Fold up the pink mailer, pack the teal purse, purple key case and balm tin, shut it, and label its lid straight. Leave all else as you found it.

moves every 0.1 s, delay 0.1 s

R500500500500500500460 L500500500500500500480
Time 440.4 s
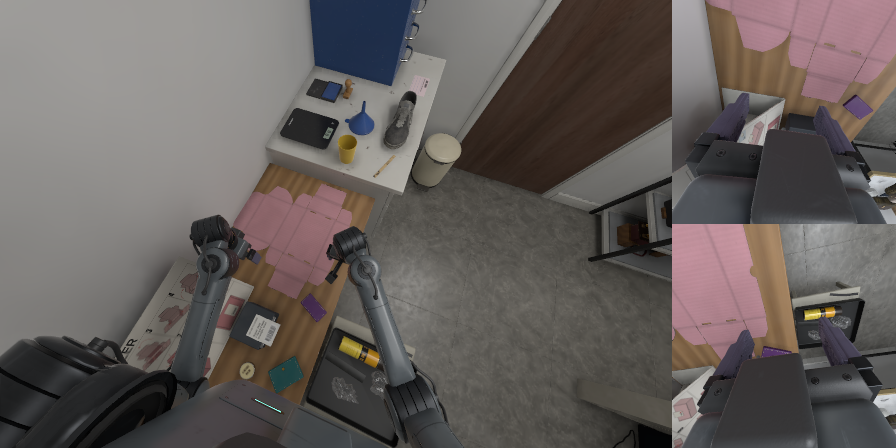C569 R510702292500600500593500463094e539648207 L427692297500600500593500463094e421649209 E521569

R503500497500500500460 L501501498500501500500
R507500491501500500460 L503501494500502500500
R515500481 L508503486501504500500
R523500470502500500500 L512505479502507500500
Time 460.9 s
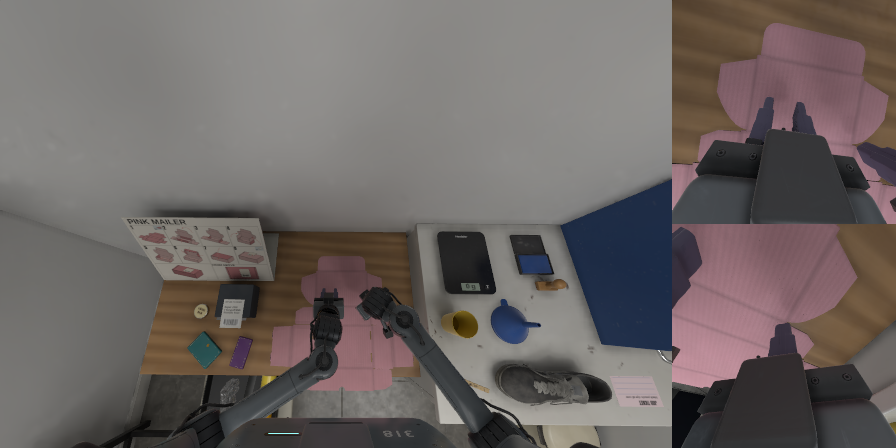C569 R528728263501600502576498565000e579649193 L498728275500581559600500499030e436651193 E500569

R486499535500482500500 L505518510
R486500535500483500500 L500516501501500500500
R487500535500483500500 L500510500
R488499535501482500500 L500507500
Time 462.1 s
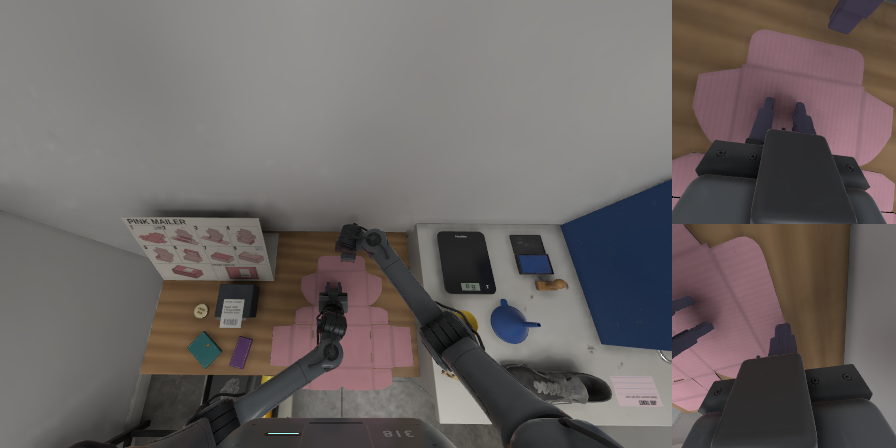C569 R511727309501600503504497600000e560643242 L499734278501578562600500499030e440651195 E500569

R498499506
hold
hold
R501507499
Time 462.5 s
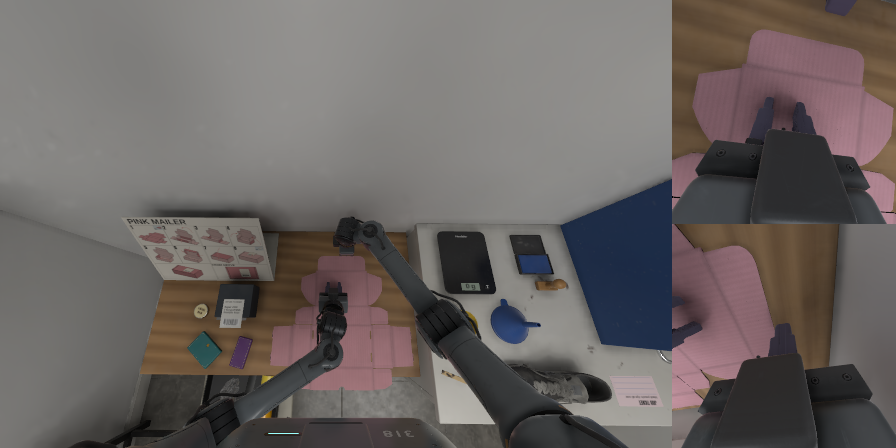C569 R511727311500600503501497600000e559642243 L499734278501578562600500499030e440651195 E500569

R500515499
R500522498
R499524497
R500516494
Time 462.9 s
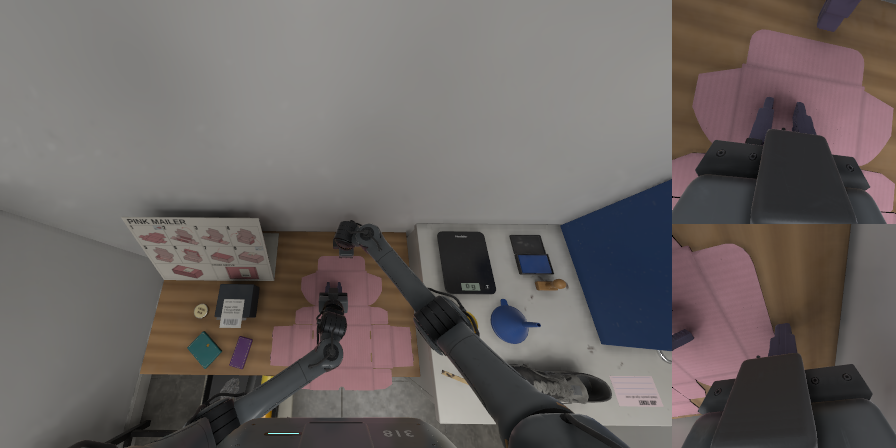C569 R510736310500600503501497600000e558641246 L499734278501578562600500499030e440651195 E500569

R500505492
R501501490
R500500491
R500498491
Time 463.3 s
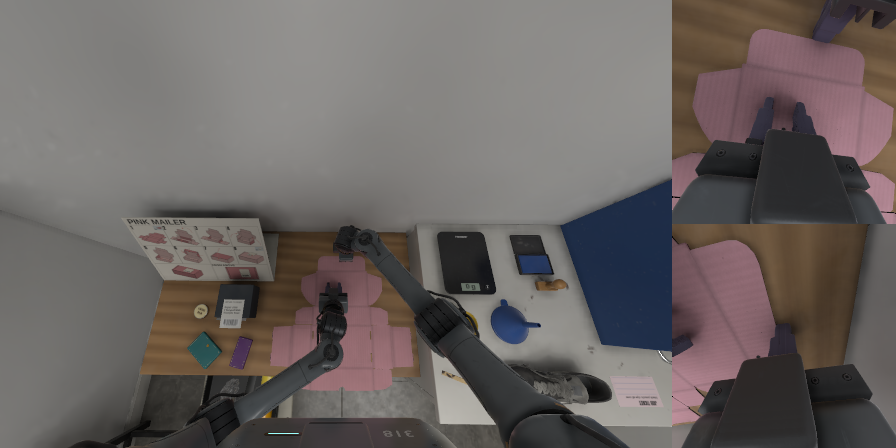C569 R510737308500600504502496600000e559642243 L499735278501578562600500499030e440651195 E500569

R500496491499499500500
R500493490
R500491490 L499506500
R500490489
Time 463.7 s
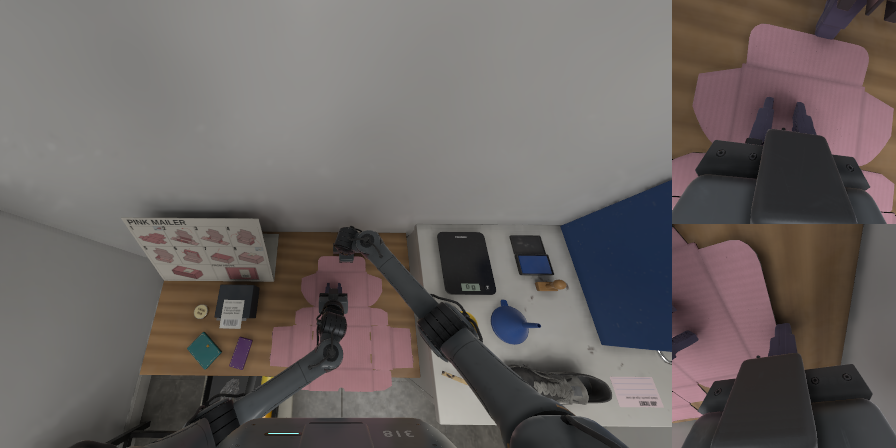C569 R511733307500600505501495600000e561643241 L499735277501579562600500499030e440651195 E500569

R499489487
R499489485
R500490483
R499492481
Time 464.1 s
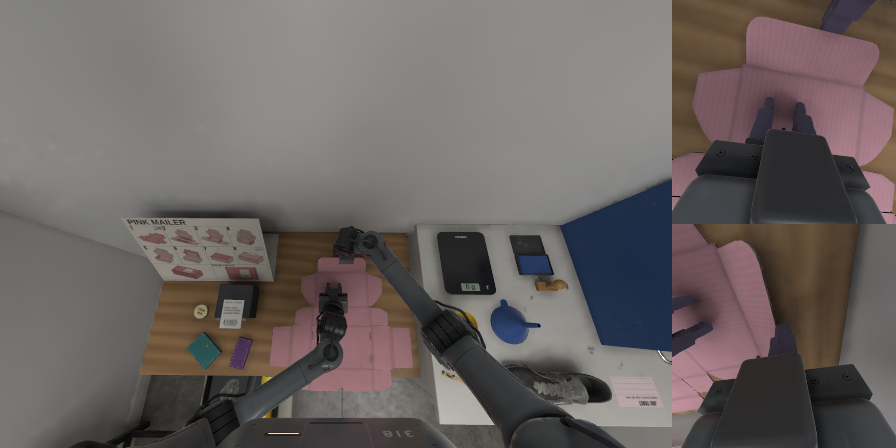C569 R511727304500600505501495600000e563646236 L499735277501579562600500499030e440651195 E500569

R499494480
R499497479
R499500478
R499504478
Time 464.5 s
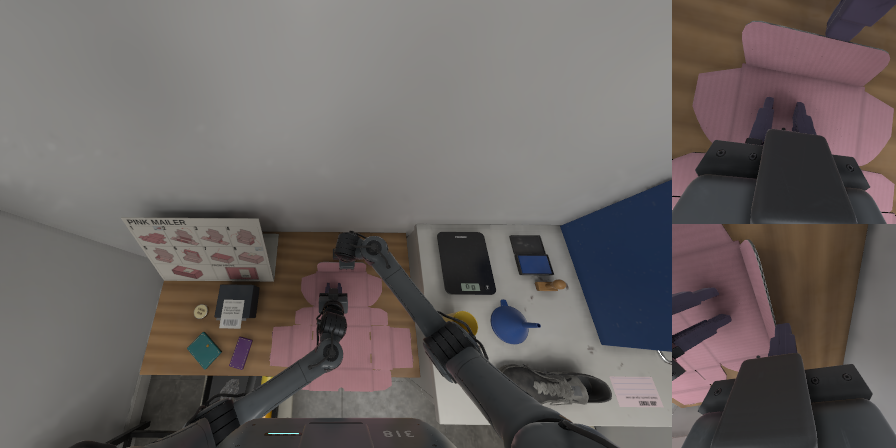C569 R510724298500600505501495600000e564648230 L499735277501579562600500499030e440651195 E500569

R500506480
R501506483
R501505486
R501505487
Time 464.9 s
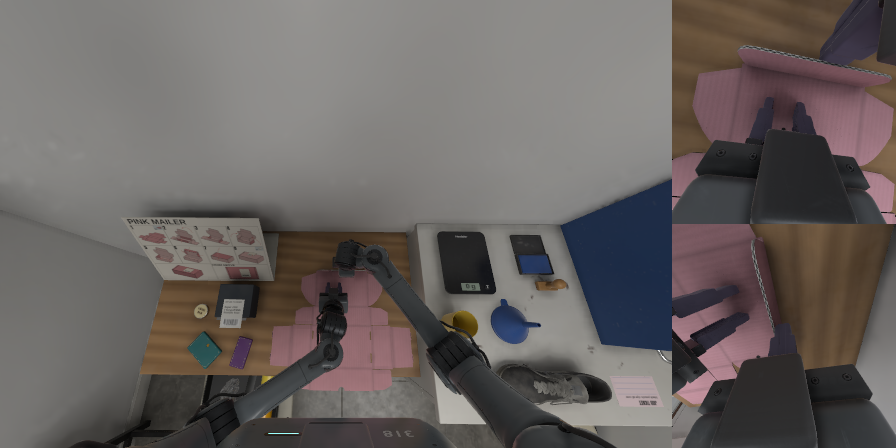C569 R510725291500600504501496600000e566649226 L499734278501579562600500499030e440651195 E500569

R502505490499501500500
R506500500499507500500
R510494509499514500500
R512491513500517500500
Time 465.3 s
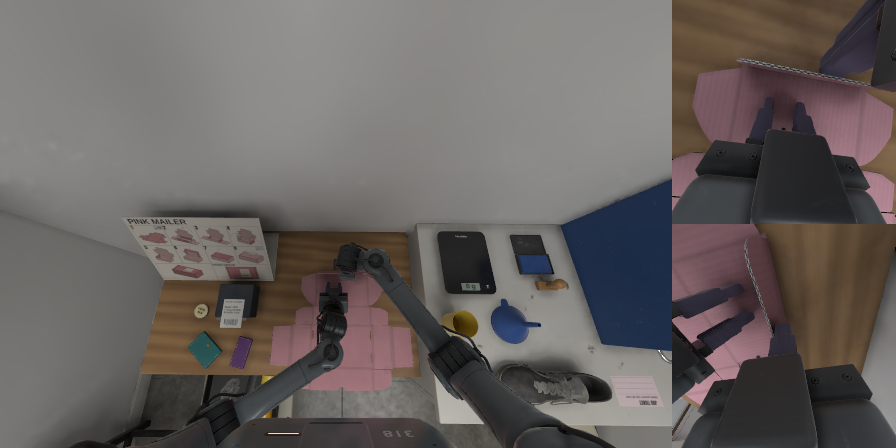C569 R512724291500600504512496599000e565650224 L499734278501578562600500499030e440651195 E500569

R512491513500517500500
R514492511499517500500
R514494507500517500500
R515496503500518500500
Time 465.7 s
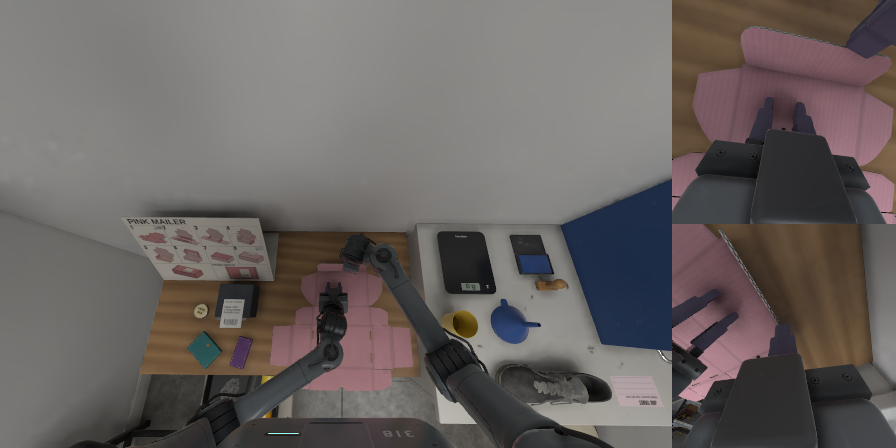C569 R517721296500600504537497593000e564650222 L499734278501578562600500499030e440651195 E500569

R518498500500518500500
R519499496500517501500
R520501493500517501500
R519501491500517500500
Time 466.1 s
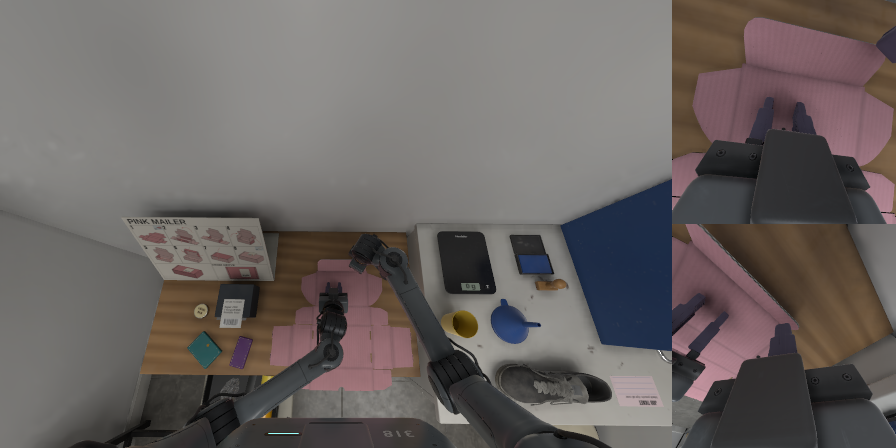C569 R525721294500600503560498580000e565651216 L499734278501578562600500499030e440651195 E500569

R519501491500517500500
R520502491500517500500
R520502492500517500500
R520502492500517500500
